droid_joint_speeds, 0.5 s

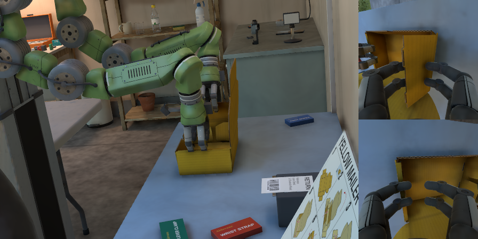R joints -8 -13 62 47 52 -115 -43, 495 -78 76, 0 24 -97, -1 97 24, 23, tips 18 -19 131, 18 19 130, -18 20 131, -18 -20 131. L joints 2 -4 42 67 73 -131 -37, 507 108 105, 1 -41 -91, -2 91 -41, 24, tips 19 20 130, 18 -20 130, -18 -20 130, -18 20 131. Torso joints 762. Base. Camera 766 -1410 594, -22 93 -30, 97 19 -13

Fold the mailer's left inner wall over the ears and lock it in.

[0.00, 0.00, 0.00, 0.00, 0.00, 0.00, 0.00, 0.76, 0.000, 0.000, 0.000, 0.000, 0.000, 0.000, 0.000, 0.000, 0.000, 0.000, 0.000, 0.000, 0.15, -0.10, 0.05, -0.03, 0.50, 0.07, -0.09, 0.81, 0.000, 0.000, 0.000, 0.000, 0.000, 0.000, 0.000, 0.000, 0.000, 0.000, 0.000, 0.000, 0.000, 0.000, 0.000, 0.000]
